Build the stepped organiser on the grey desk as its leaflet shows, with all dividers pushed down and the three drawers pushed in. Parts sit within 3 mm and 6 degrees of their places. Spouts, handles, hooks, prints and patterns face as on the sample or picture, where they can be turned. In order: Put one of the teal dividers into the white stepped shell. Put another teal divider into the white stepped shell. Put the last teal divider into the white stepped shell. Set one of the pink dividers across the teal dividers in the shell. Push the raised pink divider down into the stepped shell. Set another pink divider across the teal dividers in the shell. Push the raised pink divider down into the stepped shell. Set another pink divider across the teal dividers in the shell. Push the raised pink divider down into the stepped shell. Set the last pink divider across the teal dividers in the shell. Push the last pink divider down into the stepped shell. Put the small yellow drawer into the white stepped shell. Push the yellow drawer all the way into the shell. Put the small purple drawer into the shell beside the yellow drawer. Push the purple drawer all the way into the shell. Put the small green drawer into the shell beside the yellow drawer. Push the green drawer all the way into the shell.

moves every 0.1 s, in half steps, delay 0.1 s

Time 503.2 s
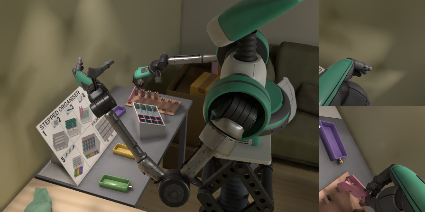C534 R477759687490593534401490499000t515540624i524553626m506554625r491541557l479541552e582695647 L447650538525483595595487473096t515512623i521394624m504394625r487393622l472396602e515713455

R510480466500462500500
R510482464499460498500
R510484464497460499500t502518493r500501499l500500499
R510484464498460501500
R510484464498460501500
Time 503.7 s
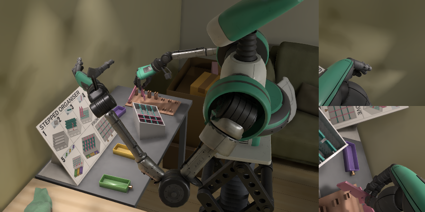C534 R479754678480594529406490466000t514540624i524553626m506554625r490542556l478542551e586687651 L447650538525483595595487473096t515512623i521394624m504394625r487393622l472396602e515713455

R511486462500460500500
R511486462500460500500
R511488462500460500500
R509488463498460501500
R509490463497460499500
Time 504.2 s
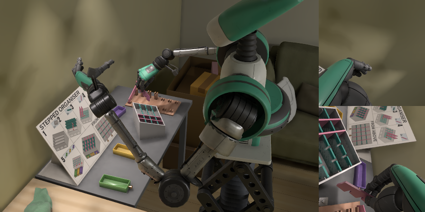C534 R481751667470593519426490433000t514540624i524553626m506554625r490542556l478542551e588688650 L447650538525483595595487473096t515512623i521394624m504394625r487393622l472396602e515713455

R509490463499460498500
R509490463500460500500
R509492463500460500500
R509492463500460500500
R508492461500460500500
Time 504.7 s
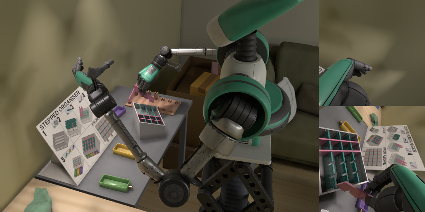C534 R483748657465593508453490412000t514540624i524553626m506554625r490542556l478542551e585690649 L447650538525483595595487473096t515512623i521394624m504394625r487393622l472396602e515713455

R510494460499460498500
R508494461499462498500
R508496461500462500500
R508496461500460500500
R508498461500460500500
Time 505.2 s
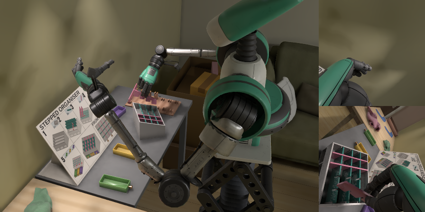C534 R485747647465594496486491401000t514540624i524553626m506554625r490542556l478542551e580692648 L447650538525483595595487473096t515512623i521394624m504394625r487393622l472396602e515713455

R508500461500460500500
R508504461500460500500
R507508463499462498500
R507512468499464498500
R506518475500470500500
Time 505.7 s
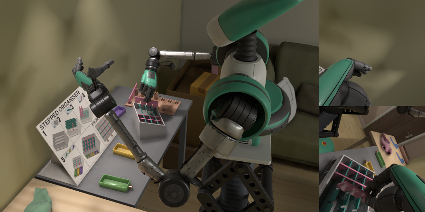C534 R487748638468594486516491402000t514540624i524553626m506554625r490542556l478542551e574695647 L447650538525483595595487473096t515512623i521394624m504394625r487393622l472396602e515713455

R503522488500480500500
R502518495500490500500
hold
hold
hold
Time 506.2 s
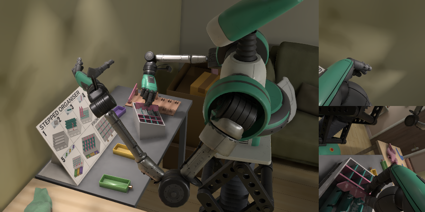C534 R488752635470594482528491405000t514540624i524553626m506554625r490542556l478542551e570697645 L447650538525483595595487473096t515512623i521394624m504394625r487393622l472396602e515713455

hold
R501502502500504500500
R503506501499508498500e509494505
R504508503499510498500
R503508501500508500500
R503510501m500491495r500501500
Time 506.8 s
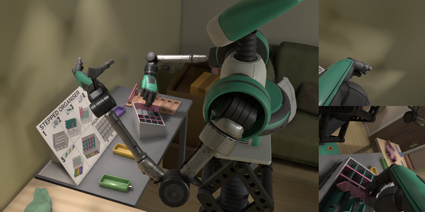C534 R488754636470594483523490403000t514540624i524553626m506554625r490542556l478542551e571696645 L447650538525483595595487473096t515512623i521394624m504394625r487393622l472396602e515713455

R502512499
R500512500
R500512500
R500512500
R500512500
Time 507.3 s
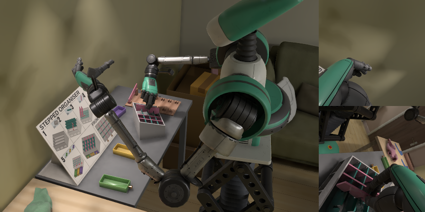C534 R488757636469594484522490403000t515539624i524552626m507554625r490543556l478542551e571697645 L447650538525483595595487473096t515512623i521394624m504394625r487393622l472396602e515713455

R499512498
R502512499
R502514499
R503516501
R503518501501500497500
